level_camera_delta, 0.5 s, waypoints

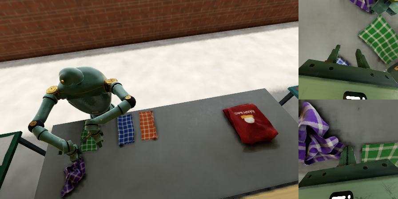R -587 1140 349, -1 100 -1, -35 1 94, 2. L -405 996 404, -9 99 -15, -63 6 77, 49. Base. Camera 1955, -3 78 62, 100 4 0

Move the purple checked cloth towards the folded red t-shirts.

R508497477501496501550 L500500500 B500500500
